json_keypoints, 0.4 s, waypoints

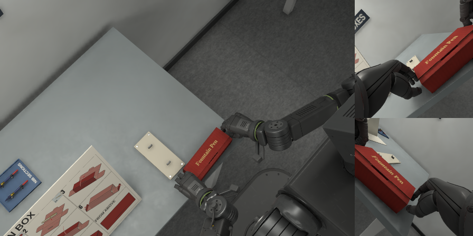R 354 -11 33, 23 10 -97, 95 18 24, 5, tips 12 26 104, 13 52 105, 5 37 62, -8 34 56, -18 33 50. L 337 187 32, 24 -6 -97, -97 2 -24, 14, tips 12 -26 105, 18 -53 106, 4 -52 105, -10 -53 102, -24 -55 92. Base. Camera 162 405 1467, 23 -23 -95, -74 -68 -1
{"right": {"points": [326.3, -22.9, 148.9, 341.8, -13.6, 29.6, 365.8, -9.2, 35.7], "thumb": [12.5, 26.4, 104.3], "index": [13.1, 51.9, 104.9], "middle": [5.3, 36.6, 62.5], "ring": [-8.0, 33.6, 55.8], "little": [-18.0, 32.9, 50.1]}, "left": {"points": [308.2, 193.3, 148.1, 320.5, 186.9, 27.7, 353.6, 186.3, 35.9], "thumb": [12.4, -25.7, 104.8], "index": [18.4, -52.6, 105.7], "middle": [3.7, -52.2, 105.5], "ring": [-10.1, -53.3, 101.8], "little": [-23.6, -54.6, 91.9]}, "base": [0.0, 0.0, 0.000]}

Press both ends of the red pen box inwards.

{"right": {"points": [326.3, -23.6, 149.1, 341.9, -13.3, 29.9, 366.2, -8.5, 36.2], "thumb": [12.2, 26.0, 104.7], "index": [13.0, 52.3, 105.0], "middle": [5.2, 36.7, 62.4], "ring": [-8.0, 33.6, 55.9], "little": [-18.2, 32.9, 50.5]}, "left": {"points": [311.8, 196.6, 168.1, 324.4, 190.3, 47.7, 357.0, 189.7, 55.8], "thumb": [12.3, -25.9, 104.8], "index": [18.4, -52.9, 105.4], "ring": [-10.1, -52.8, 102.6], "little": [-23.5, -54.8, 91.9]}, "base": [0.1, -0.1, 0.000]}
